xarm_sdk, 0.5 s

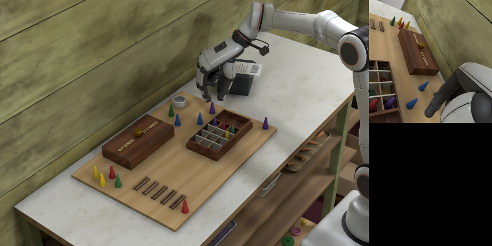R 653 -9 92, 2 4 -100, 60 80 4, 6, tips 21 47 177, 22 86 179, 9 62 105, -14 57 94, -30 55 85. Camera -393 1241 1182, 55 -59 -59, -74 -68 -2
arm.set_servo_cartesian([652.7, -9.4, 92.1, 177.6, -0.6, 142.8])
arm.set_gripper_position(37)
arm.move_thumb(21.3, 46.9, 176.5)
arm.move_index(21.9, 86.2, 178.5)
arm.move_middle(9.2, 62.1, 105.0)
arm.move_ring(-14.3, 57.4, 93.8)
arm.move_little(-30.3, 55.3, 84.5)

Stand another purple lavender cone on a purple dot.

arm.set_servo_cartesian([671.7, -22.6, 87.9, 177.4, -0.2, 142.8])
arm.set_gripper_position(38)
arm.move_thumb(21.3, 47.2, 176.6)
arm.move_index(21.7, 86.2, 178.5)
arm.move_middle(8.3, 62.7, 104.4)
arm.move_ring(-14.4, 57.5, 92.9)
arm.move_little(-29.9, 55.3, 84.7)
